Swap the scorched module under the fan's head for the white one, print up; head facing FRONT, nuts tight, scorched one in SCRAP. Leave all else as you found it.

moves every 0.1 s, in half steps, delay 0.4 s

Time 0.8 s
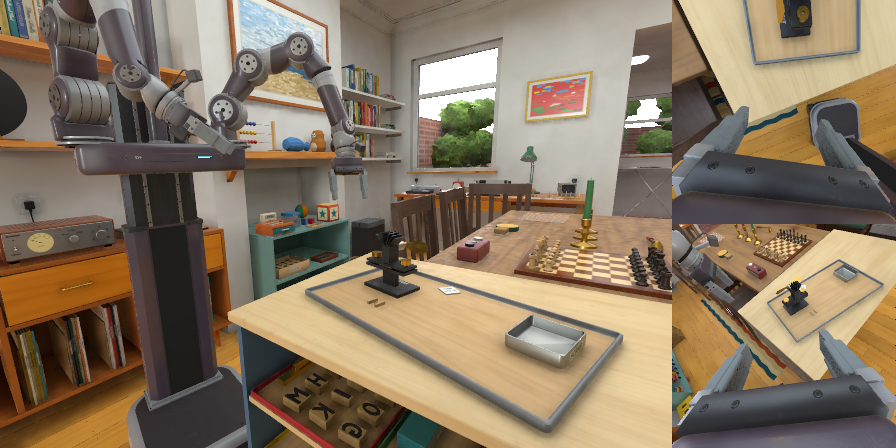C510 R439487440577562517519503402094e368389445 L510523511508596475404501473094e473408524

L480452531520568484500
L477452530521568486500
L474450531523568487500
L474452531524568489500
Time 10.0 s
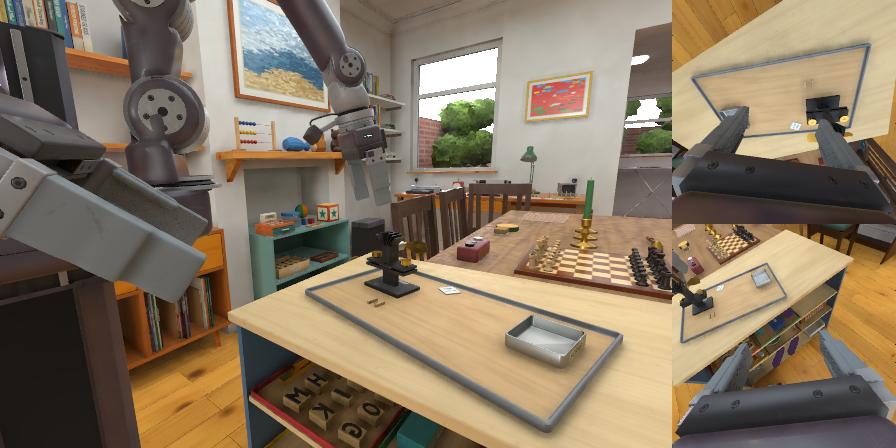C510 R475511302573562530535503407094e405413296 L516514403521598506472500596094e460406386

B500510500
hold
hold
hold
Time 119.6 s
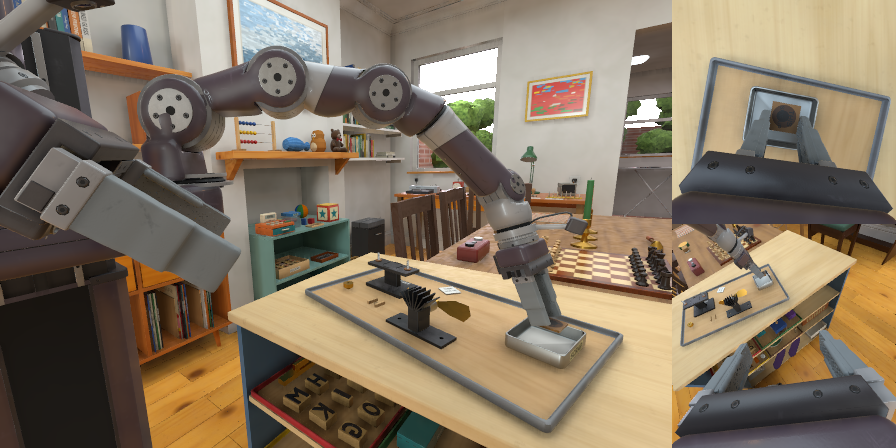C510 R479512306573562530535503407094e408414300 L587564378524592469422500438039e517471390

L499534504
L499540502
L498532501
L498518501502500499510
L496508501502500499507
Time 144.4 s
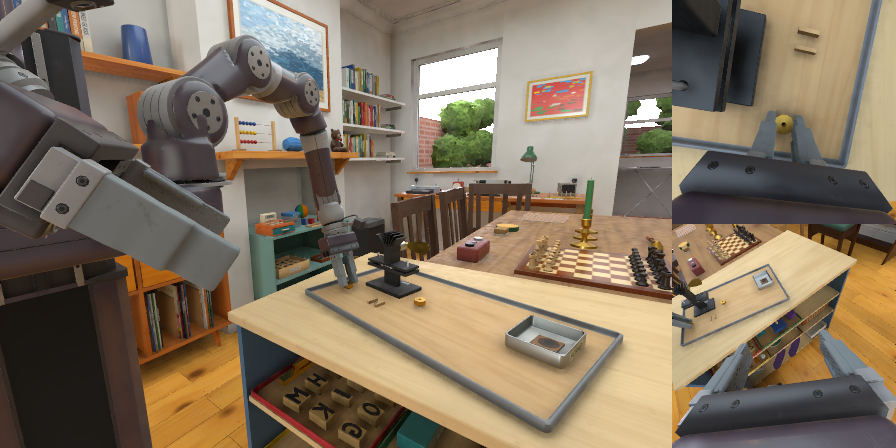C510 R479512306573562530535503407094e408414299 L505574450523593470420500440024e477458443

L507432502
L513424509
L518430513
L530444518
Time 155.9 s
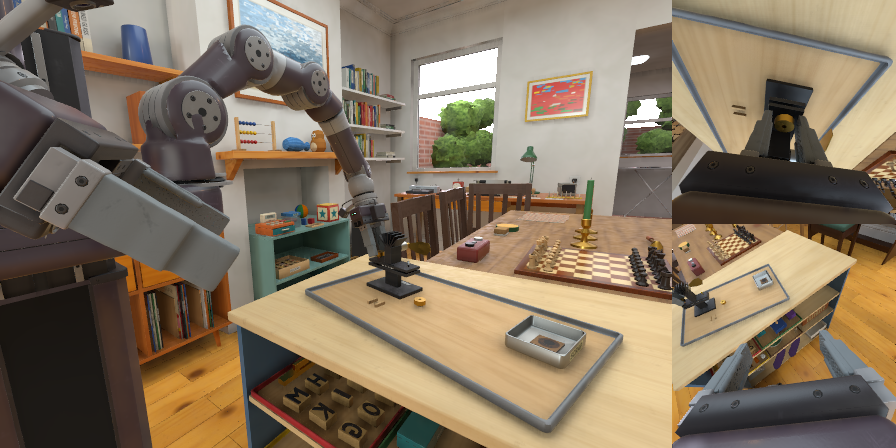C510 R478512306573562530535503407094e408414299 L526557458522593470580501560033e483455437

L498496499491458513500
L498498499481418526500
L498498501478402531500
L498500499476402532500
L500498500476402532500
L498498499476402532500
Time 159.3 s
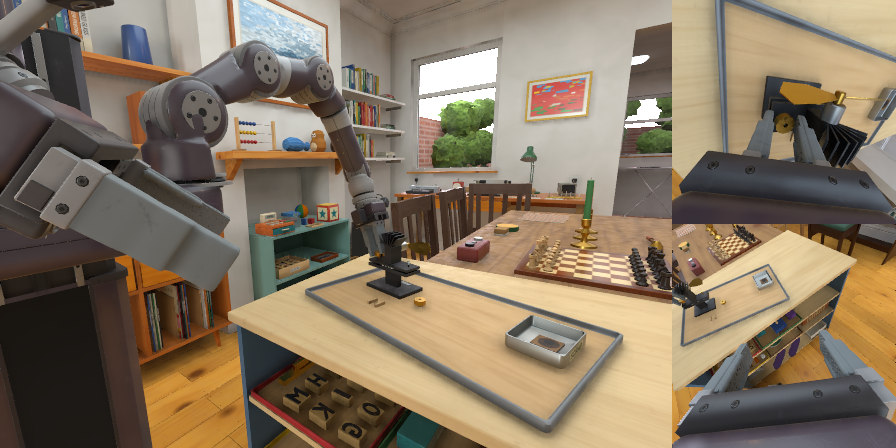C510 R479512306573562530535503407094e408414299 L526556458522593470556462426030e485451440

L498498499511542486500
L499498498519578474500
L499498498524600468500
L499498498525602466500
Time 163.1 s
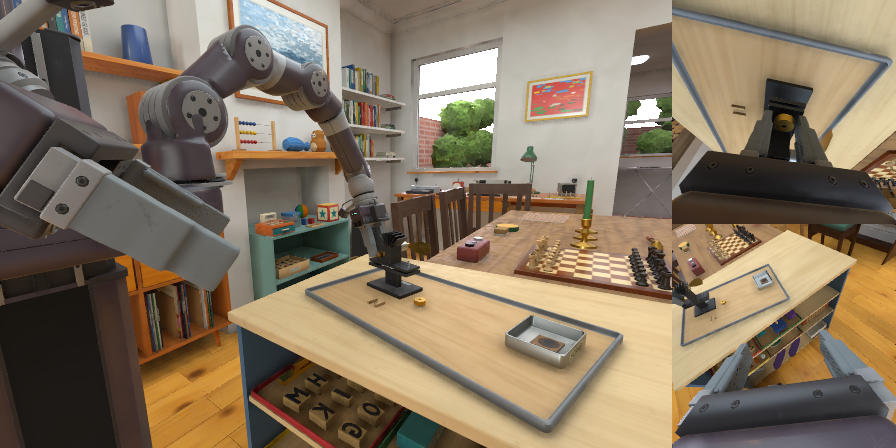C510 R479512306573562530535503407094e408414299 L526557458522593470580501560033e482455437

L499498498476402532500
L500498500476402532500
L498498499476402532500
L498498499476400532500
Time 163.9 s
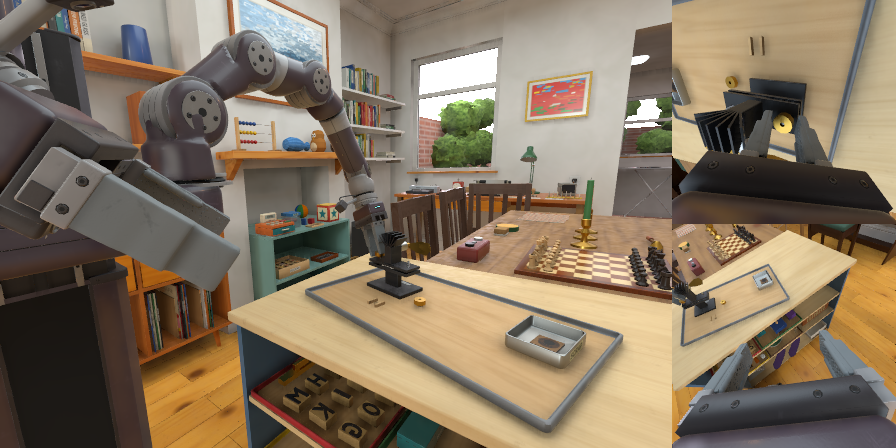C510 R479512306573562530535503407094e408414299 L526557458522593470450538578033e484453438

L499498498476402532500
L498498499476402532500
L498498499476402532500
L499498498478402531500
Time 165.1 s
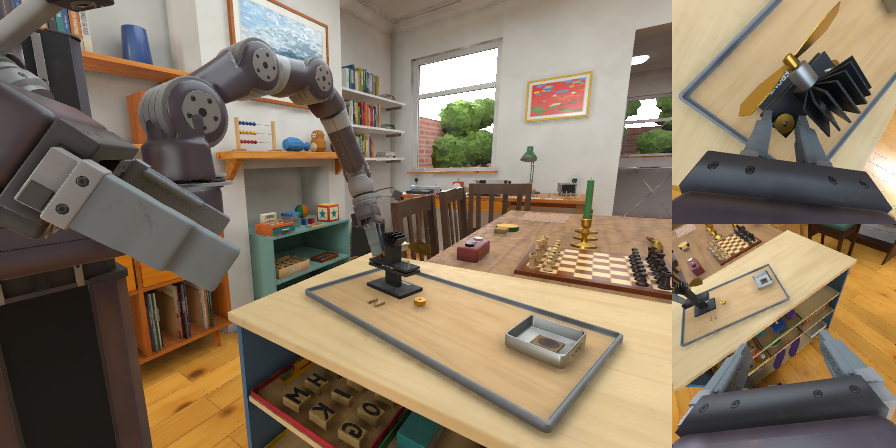C510 R479512306573562530535503407094e408414299 L526557458523593469476475406033e485451440

L498498501496478507500
hold
L499496498500500500497
L499496498500500500496
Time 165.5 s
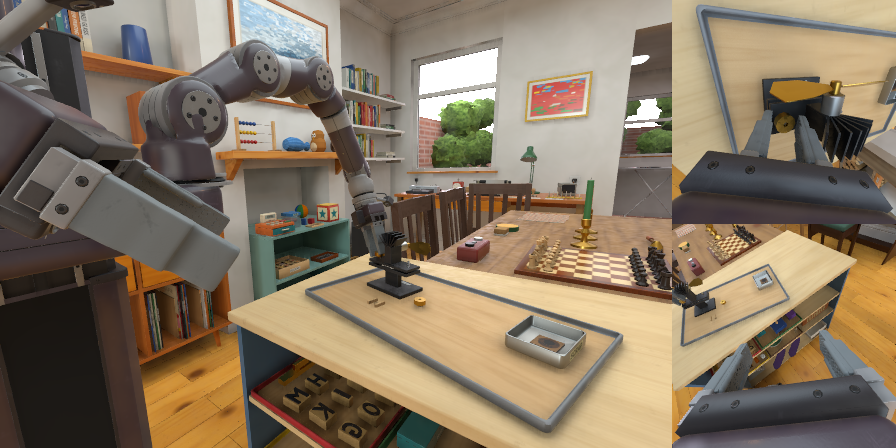C510 R479512306573562530535503407094e408414299 L526557458522593470547462420033e485451440

hold
L498498499500502500497
hold
L498498499500500500497
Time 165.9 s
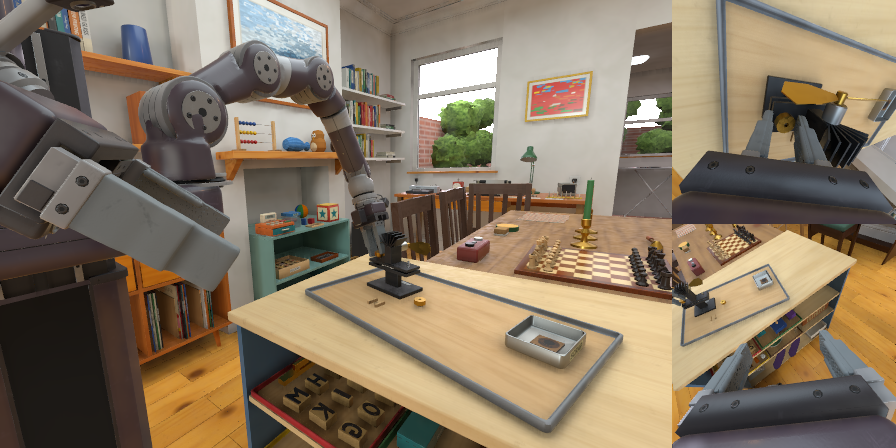C510 R479512306573562530535503407094e408414299 L526557458522593470557463426030e485451440

hold
hold
L498498499503508497496
L498498499511542486508
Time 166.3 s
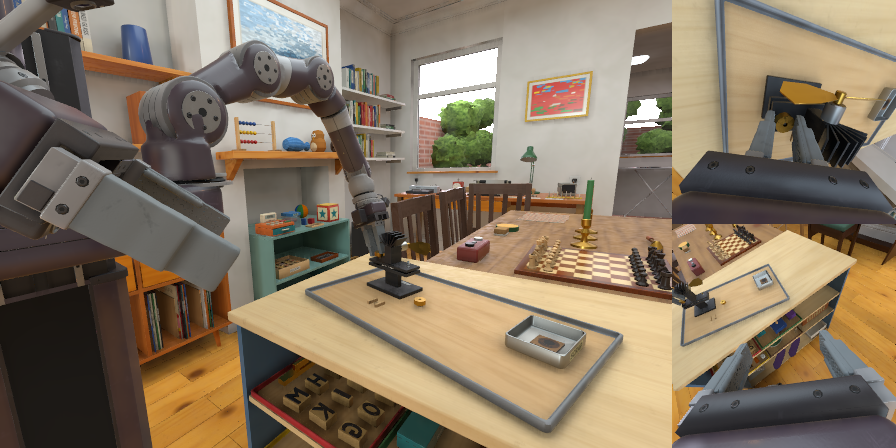C510 R479512306573562530535503407094e408414299 L526556458522593470556463426027e485451440

L498500499519580474500
L499500498524598468500
L499498498523602466500
L499498498523602466500
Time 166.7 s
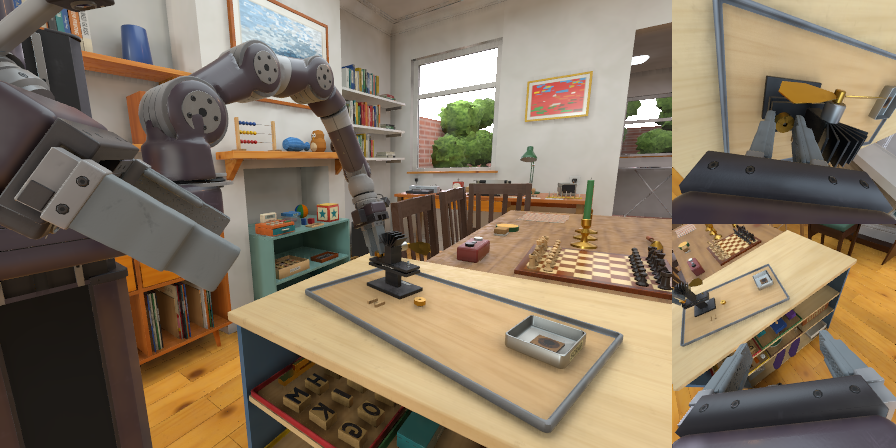C510 R479512306573562530535503407094e408414299 L526556458522593470551463422026e485451440

L499498498523602466500
L499496498525604466500
L498498499523602466500
L498498499523604466500
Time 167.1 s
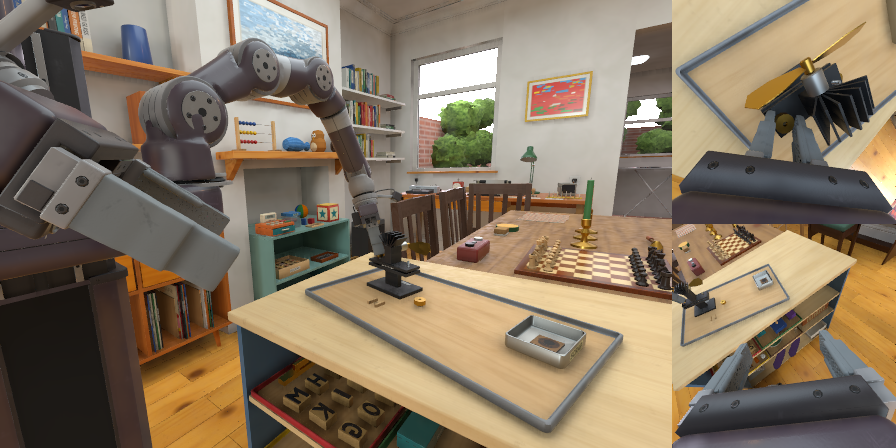C510 R479512306573562530535503407094e408414299 L526557458522593470479474406026e485451439

L498498499523602466500
L499498498523602466500
L499498498523602466500
L499498498525602466500
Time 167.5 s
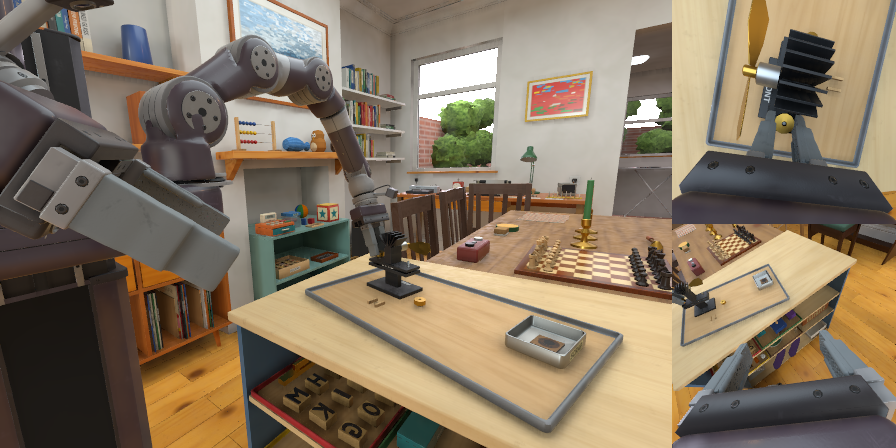C510 R479512306573562530535503407094e408414299 L526557458522593470416503446025e484452439

L499498498525602466500
L499498498523602466500
L499498498523604466500
L498498499523604466500
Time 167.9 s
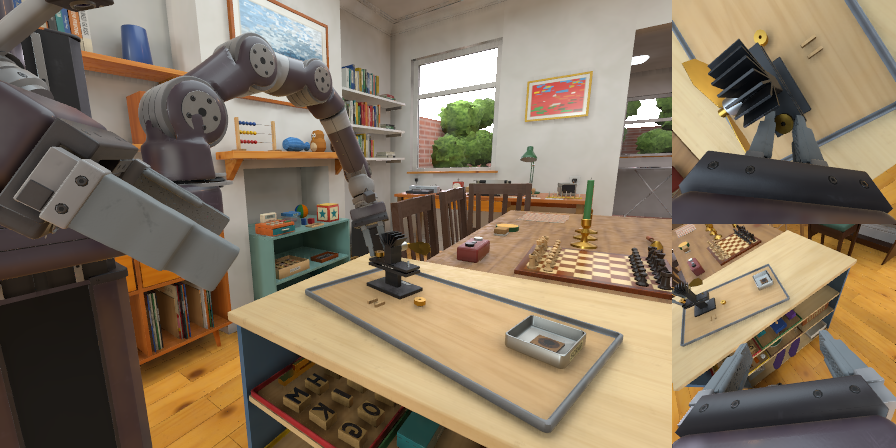C510 R478511306573562530535503407094e408414299 L526557458522593470406529520027e484452438

L498498499523602466500
L499498498525602466500
L499498498525600466500
L499496498525600466500
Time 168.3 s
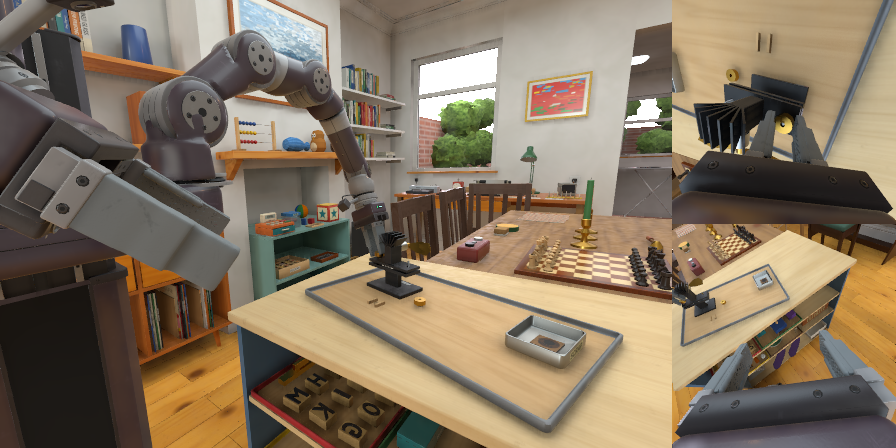C510 R479511306573562530535503407094e408414299 L526557458522593470456537582027e484453438

L498496499524598468500
L498498499517580474500
L498500499511556482500
L499498498507532490500
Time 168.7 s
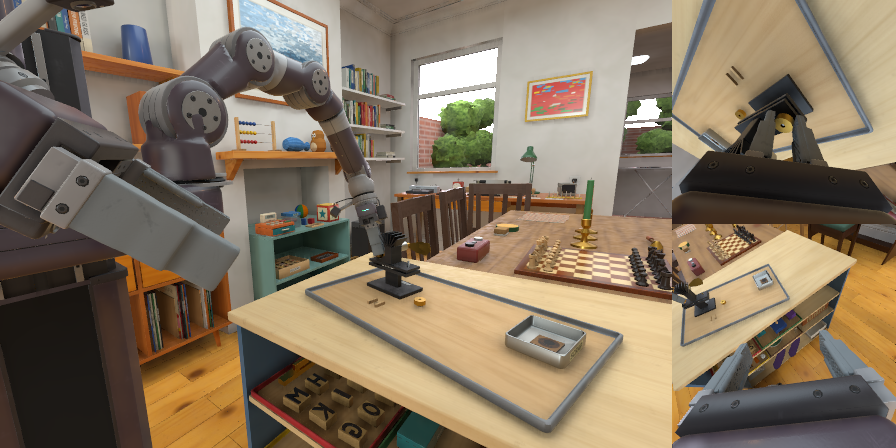C510 R478511306573562530535503407094e408414299 L526557458522593470533522592026e483454437

L499498498505516494510
L499498498503506497508
hold
L498498499500500500500
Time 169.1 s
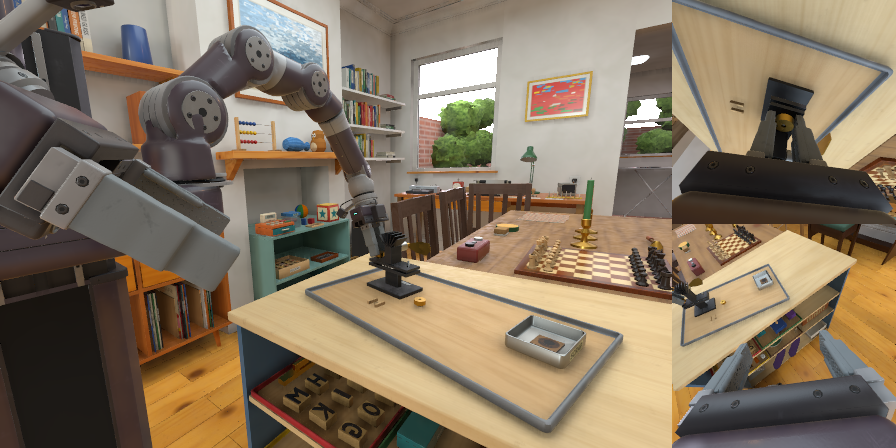C510 R479512306573562530535503407094e408414299 L526557458522593469577503564025e483455437

hold
hold
hold
L499498498491460513500
L498498499481420526500
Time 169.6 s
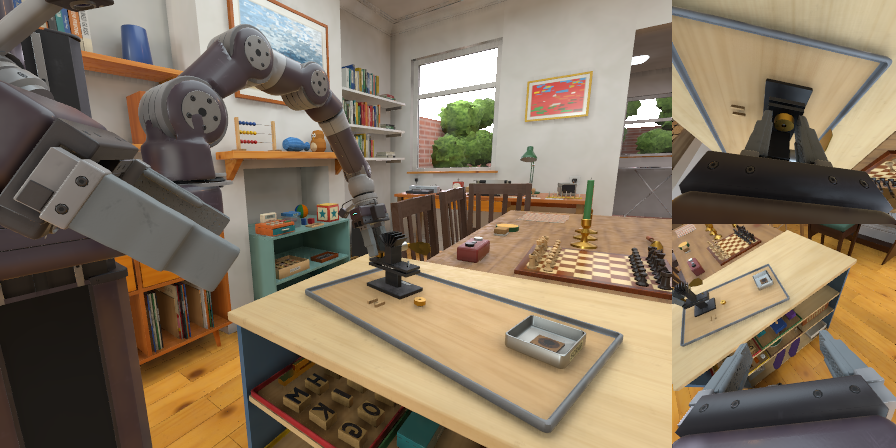C510 R479512306573562530535503407094e408414299 L526557457522593470580500560033e483455436

L498498501476402532500
L498496501476400532500
L498498499476400532500
L499498498477402534500
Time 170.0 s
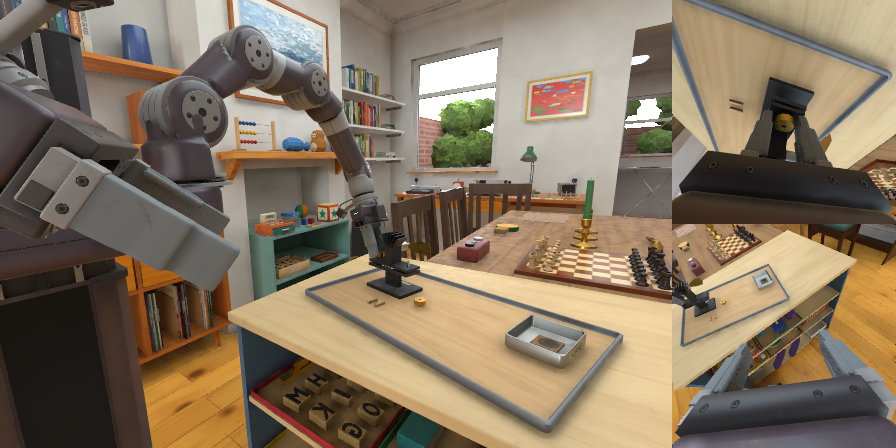C510 R479512306573562530535503407094e408414299 L526557457522593470566508574033e483455437

L499498498478404533500
L499498498478404531500
L498498499476400532500
L498498501476400532500
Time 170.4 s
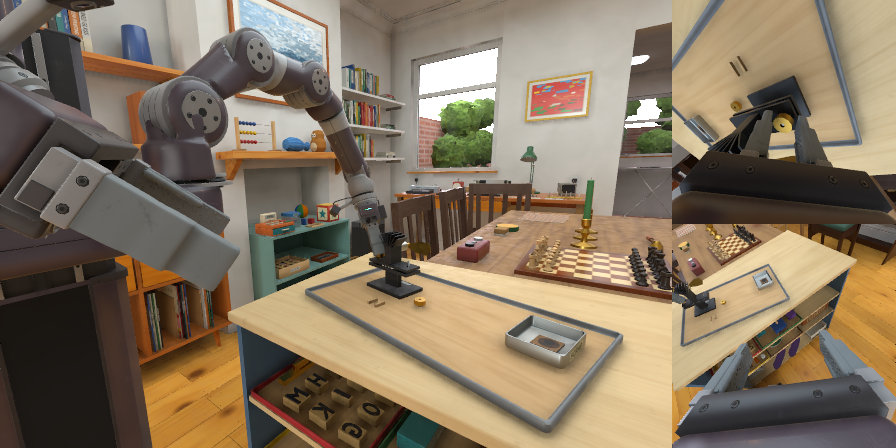C510 R479512306573562530535503407094e408414299 L526557458523593470495532595033e483454437

L498498501476402532500
L499498498478402531500
L499498498478402531500
L499498498476402532500
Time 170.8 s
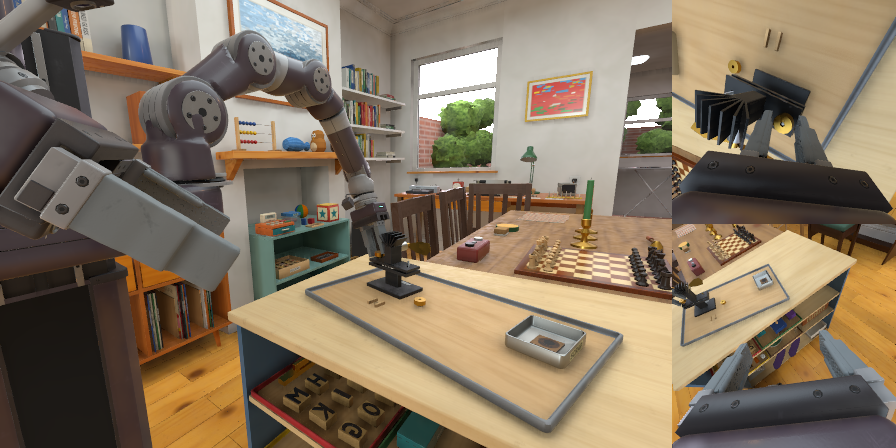C510 R479512306573562530535503407094e408414299 L526557458522593470428536559033e484453438

L498498499476404532500
L498498499478404531500
L498496501478402531500
L499498498476402532500
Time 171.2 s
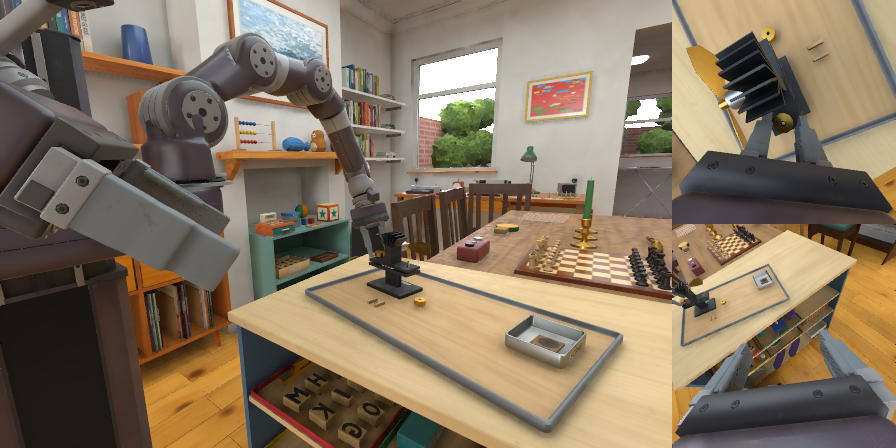C510 R479512306573562530535503407094e408414299 L526557458523593470403520489033e484452438

L499498498476400532500
L499498498477402534500
L498496501478402533500
L498498499478402531500
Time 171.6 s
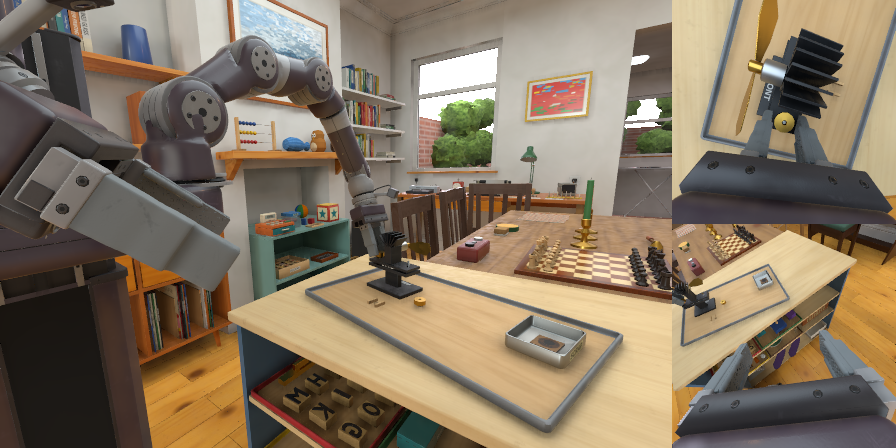C510 R479512306573562530535503407094e408414299 L526557458522593470434492426033e484452439

L499498498478402531500
L498500499477408530500
L498498499487442518500
L499498498496480507500
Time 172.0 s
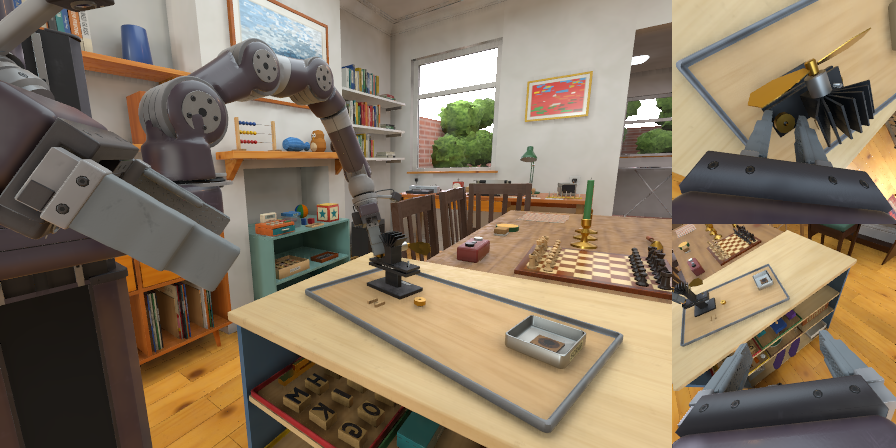C510 R479512306573562530535503407094e408414299 L526557458522593470504468405033e485451439

hold
L498498501500500500497
L498496501500500500496
hold
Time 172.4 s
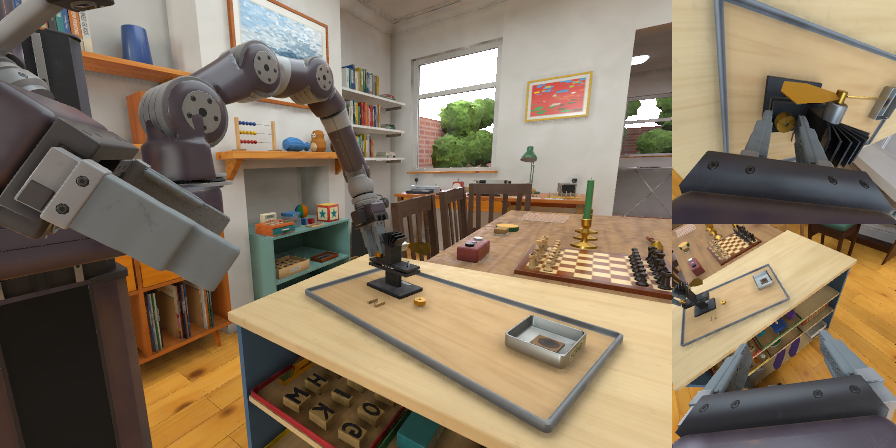C510 R479512306573562530535503407094e408414299 L526557458523593470556462426033e485451440

L499498498500500500497
hold
L498498499502500499497
hold
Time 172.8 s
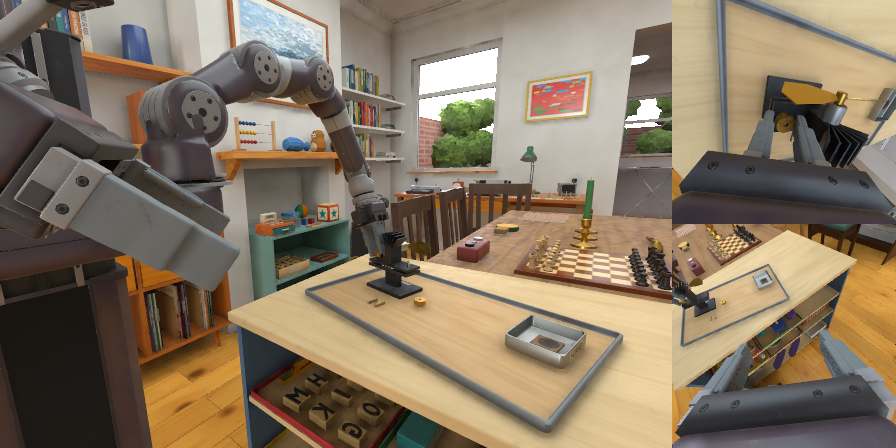C510 R479512306573562530535503407094e408414299 L526557458522593470556463426029e485451440

hold
L498498499501508498496
L499498498508542485508
L499498498519580474500
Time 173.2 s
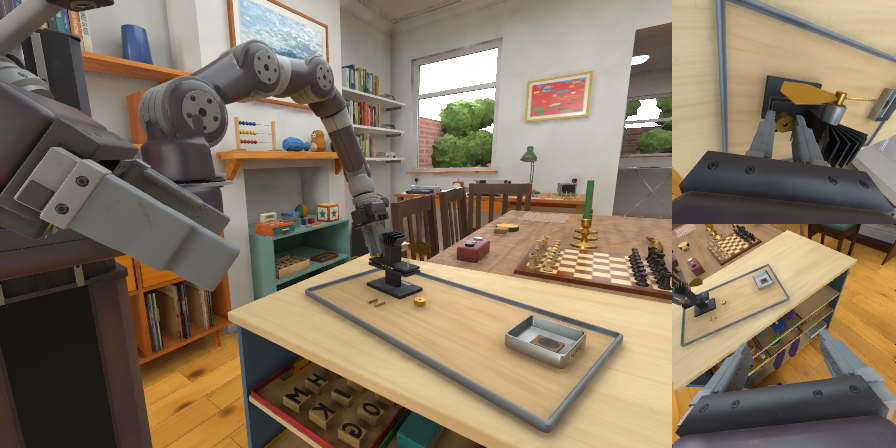C510 R479512306573562530535503407094e408414299 L526557458522593470557463426026e485451440

L499498498524598468500
L499498498525602466500
L499498498523602466508
L499498498523602466500
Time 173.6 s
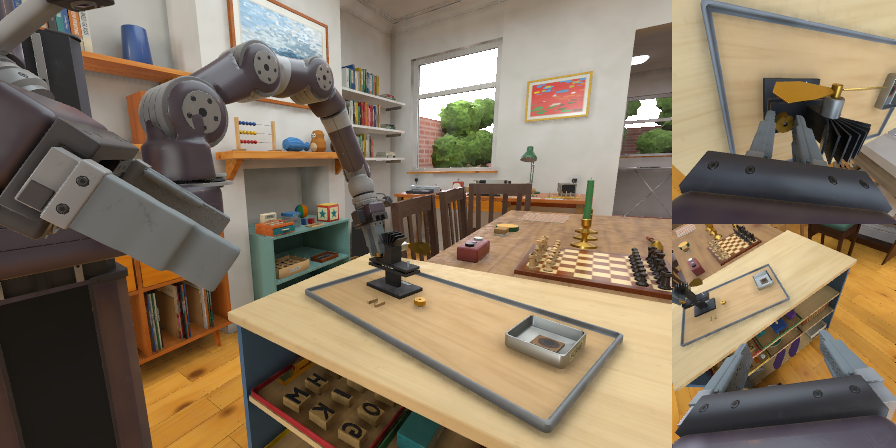C510 R479511306573562530535503407094e408414299 L526557458522593469537463415026e485451440

L499498498523602466500
L498498499523604466500
L498498499523602466500
L498498499523602466508
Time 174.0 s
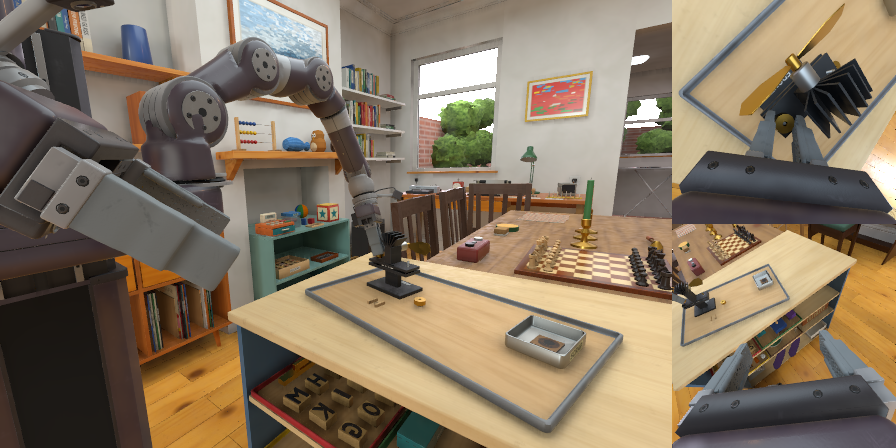C510 R478511306573562530535503407094e408414299 L526557458522593470460480410026e485451439

L499498498523602466508
L499498498525604466500
L499498498525602464508
L499498498523602466500
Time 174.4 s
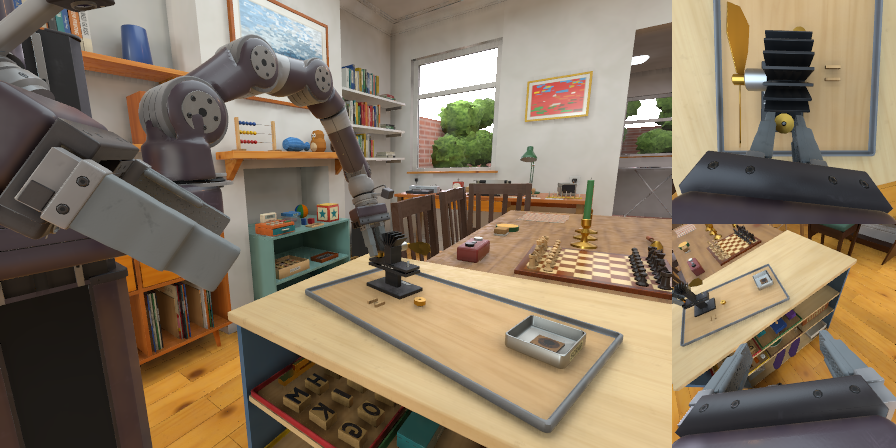C510 R479512306573562530535503407094e408414299 L526557458522593470408510462026e484452439

L499498498523602466500
L499498498523602466500
L499498498525602466500
L498498499525602466500
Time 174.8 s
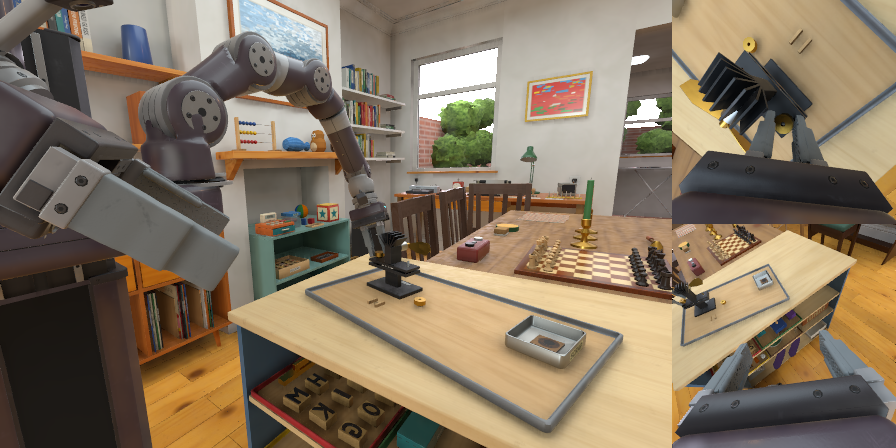C510 R478511306573562530535503407094e408414299 L526557458522593470414533539027e484453438

L498498499525604466500
L499498498523602466508
L499496498523602466500
L499496498524598468500
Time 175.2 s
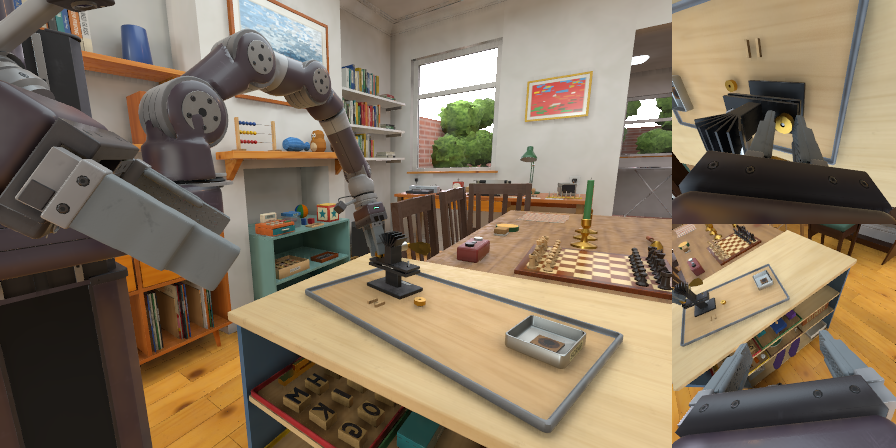C510 R479511306573562530535503407094e408414299 L526557458522593470474535590027e483453438

L498498499519578474500
L498498499513554482500
L498498499507532490500
L498498499505518494510
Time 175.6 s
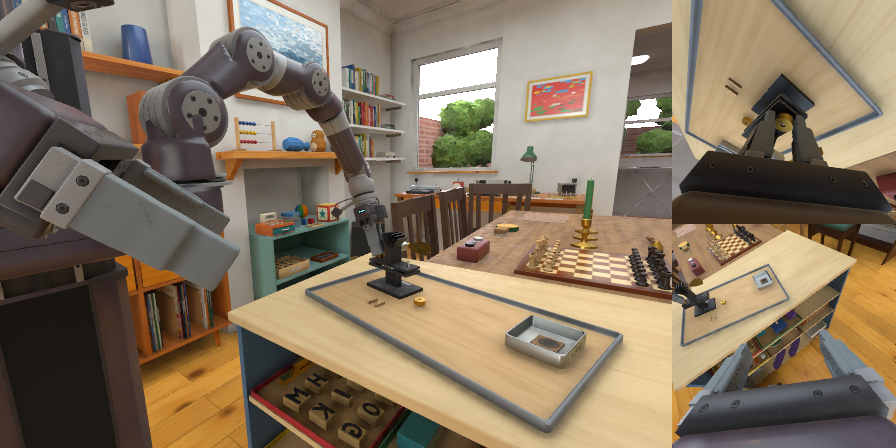C510 R478511306573562530535503407094e408414299 L526557458522593470550516585026e483454437

L499498498501508498508
L499498498
hold
hold
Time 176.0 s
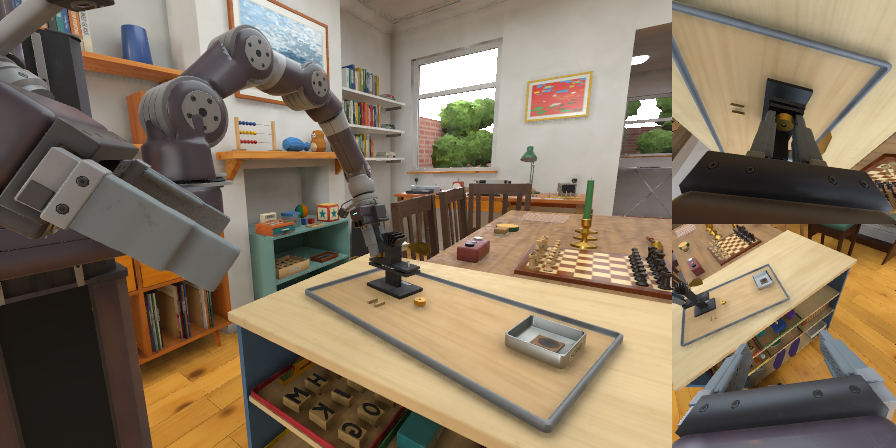C510 R479512306573562530535503407094e408414299 L526557458522593470579501562026e483455436

hold
L498498499491460513500
L498498501481418526500
L498498501478402531500
L498498501478402531500
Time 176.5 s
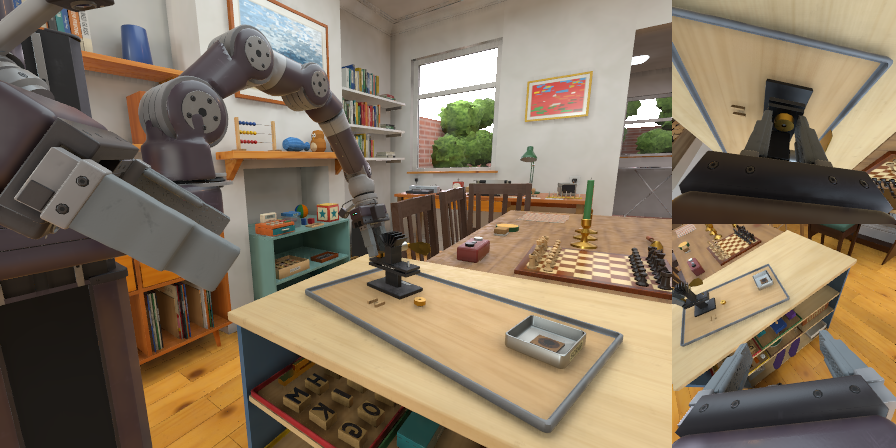C510 R479512306573562530535503407094e408414299 L526557458522593470580501560033e483455436

L498498499476400532500
L499498498477400534500
L499498498476404532500
L499498498476402532500
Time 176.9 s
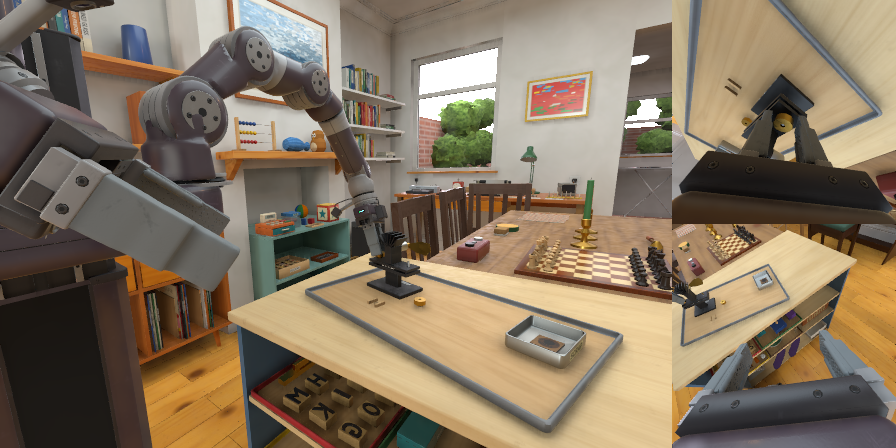C510 R479512306573562530535503407094e408414299 L526557458522593470534521591033e483454437

L498498499476400532500
L498498499476402532500
L498496501478402531500
L499498498478402533500
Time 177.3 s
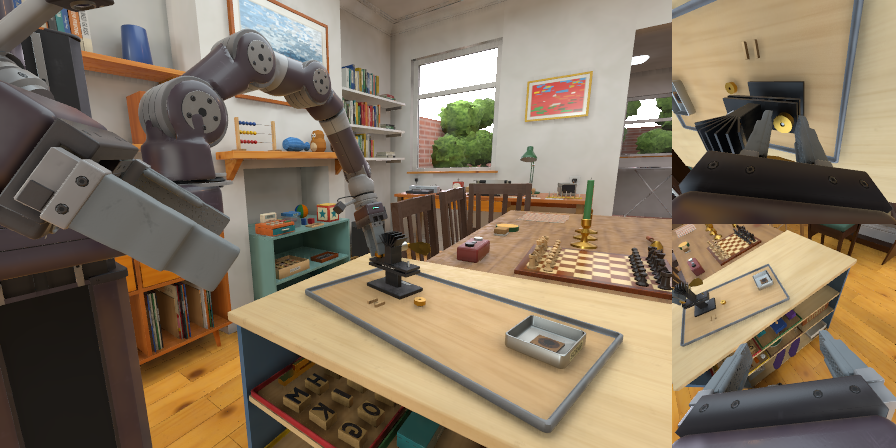C510 R479512306573562530535503407094e408414299 L526557458522593470460537584033e483453438

L499498498477402534500
L498498499476402532500
L498498501478402531500
L498498499478402531500
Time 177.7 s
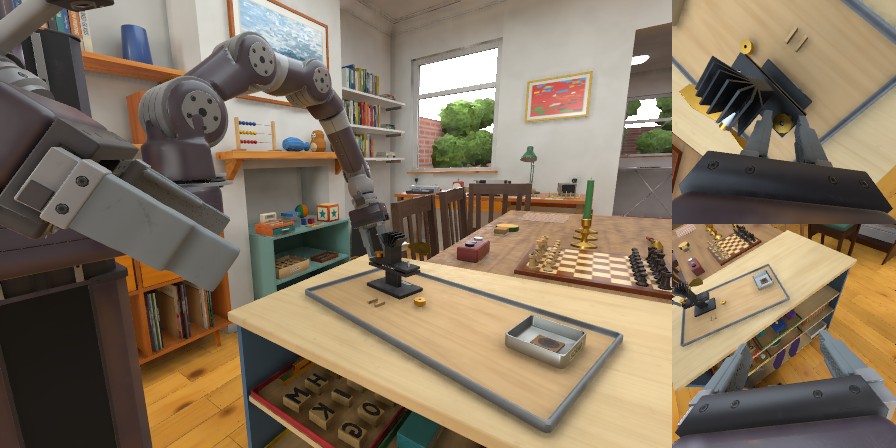C510 R479512306573562530535503407094e408414299 L526557458522593470408531526033e484453438

L499498498476402532500
L499498498476402532500
L499498498476400532500
L499498498478402531500
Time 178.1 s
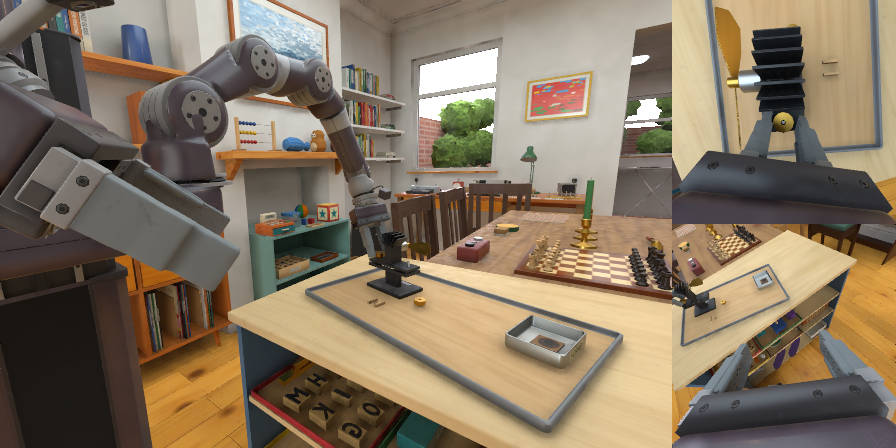C510 R479512306573562530535503407094e408414299 L526557458522593470411506454033e484452439

L498496501478402533500
L498498499477402534500
L499498498478402531500
L499498498479408529500
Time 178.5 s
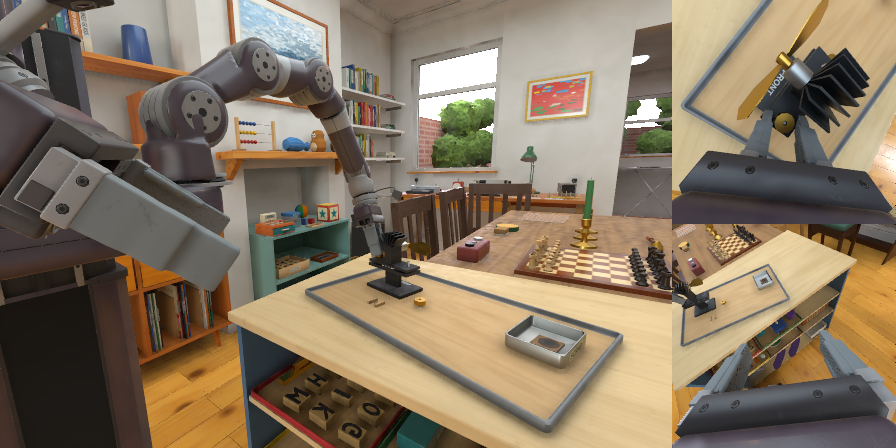C510 R479512306573562530535503407094e408414299 L526557458522593469466478408033e485452439

L498496501487444518500
L498498501496478507500
hold
L499498498500500500497
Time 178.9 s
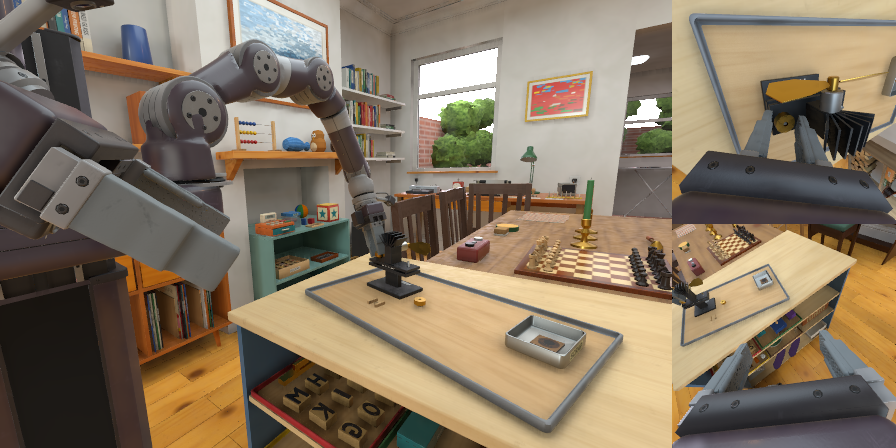C510 R479512306573562530535503407094e408414299 L526557458522593470541463416033e485451440

L498498499500502500496
L498498499
L499498498500500500497
hold
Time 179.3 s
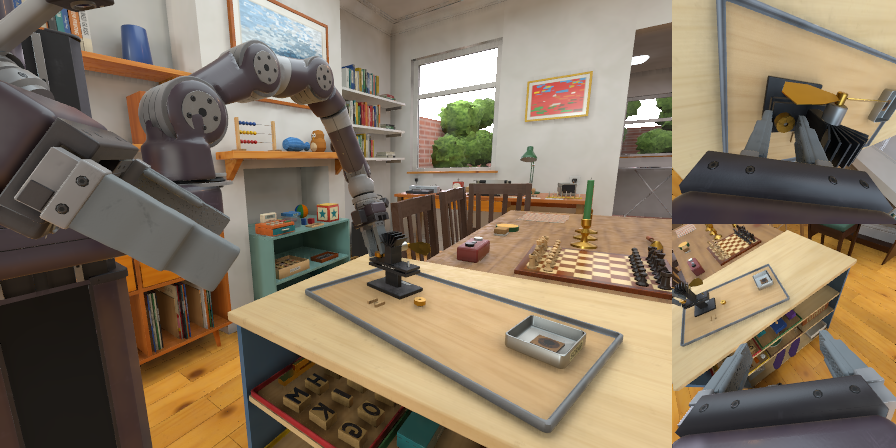C510 R479512306573562530535503407094e408414299 L526557458522593470557463427032e485451440

L498498499500500500497
hold
hold
L499498498501506498496
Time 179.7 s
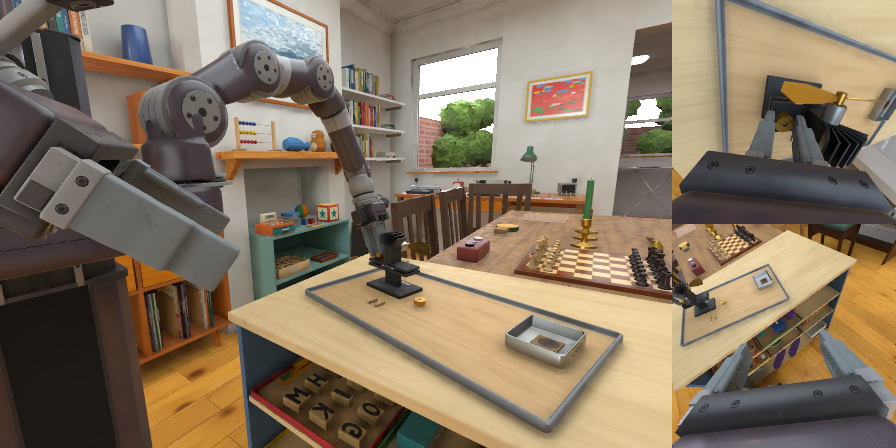C510 R479512306573562530535503407094e408414299 L526557458522593470556463426027e485451440

L499498498511540486508
L499498498519578474500
L499498498522594469500
L499498498522598467500
L499498498523600466500
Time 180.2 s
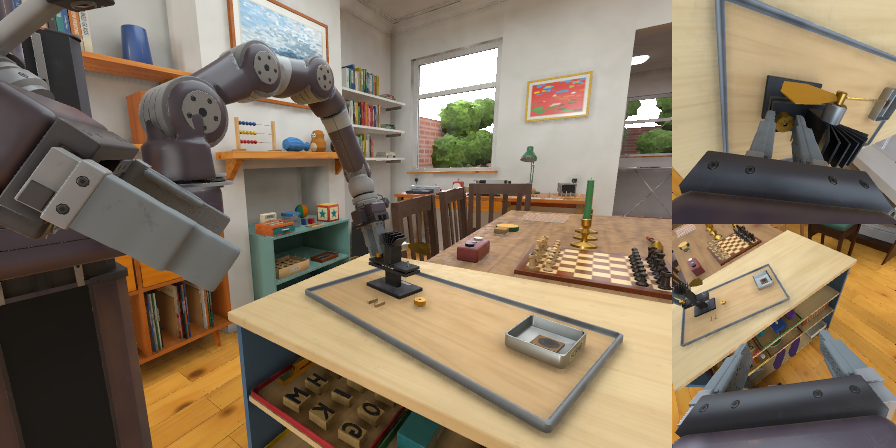C510 R479512306573562530535503407094e408414299 L526557458522593470555463425026e485451440

L499498498523598466500
L499498498524598468500
L498498499522598469500
L498498499522598469500
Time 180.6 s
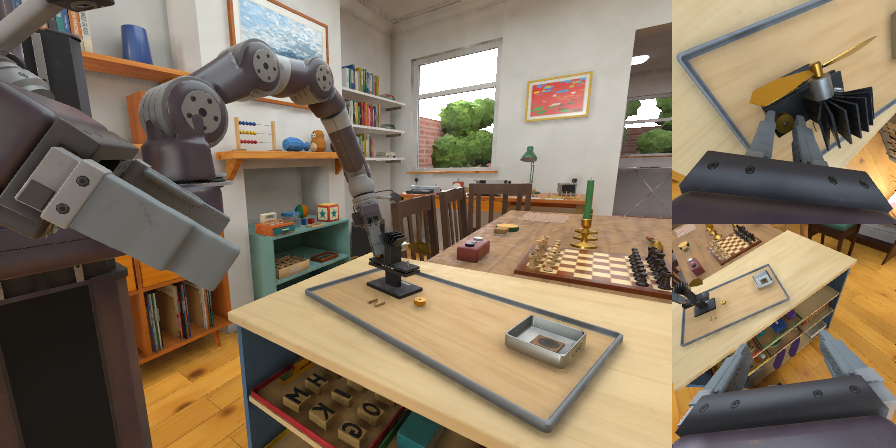C510 R479512306573562530535503407094e408414299 L526557458522593470491471405027e485451439

L498498499523598466500
L499498498523600466500
L499496498524598468500
L499498498524598468500
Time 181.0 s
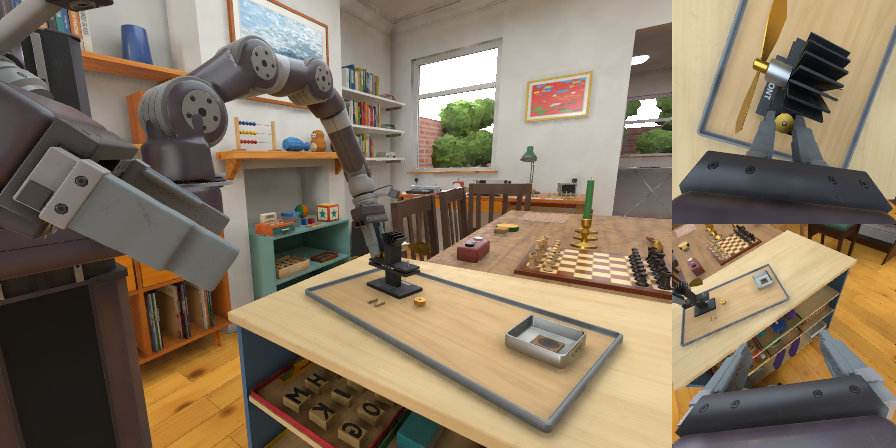C510 R478512306573562530535503407094e408414299 L526557458522593470425496434025e485452439

L499498498523598466500
L499498498522600467500
L499498498522598469500
L499498498524598468500
